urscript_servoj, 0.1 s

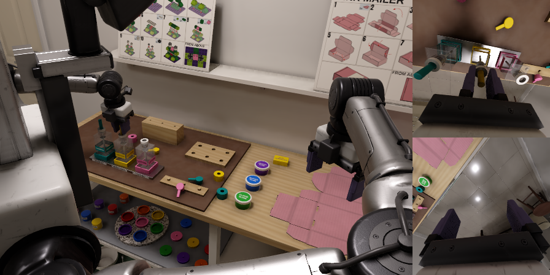R joints 108 36 -93 89 105 -98 54, 560 -187 327, 0 0 -100, 0 -100 0, 94. L joints 74 102 -79 125 83 -80 60, 327 520 165, 12 9 -99, 58 -82 0, 24. Torso joints 341. Base. Camera 70 -513 728, 44 74 -51, 87 -50 1
servoj([1.8930, 0.6264, -1.6313, 1.5551, 1.8298, -1.7033, 0.9381]) # right
rq_move(0) # right
servoj([1.2923, 1.7759, -1.3757, 2.1848, 1.4431, -1.3996, 1.0472]) # left
rq_move(191) # left
set_torso([0.341])
set_base([0.000, 0.000, 0.0000])

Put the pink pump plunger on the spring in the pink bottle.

servoj([1.8929, 0.6252, -1.6312, 1.5532, 1.8295, -1.7031, 0.9374]) # right
servoj([1.2987, 1.7603, -1.3591, 2.1556, 1.4482, -1.4127, 1.0227]) # left
rq_move(158) # left
set_base([0.000, 0.000, -0.0004])
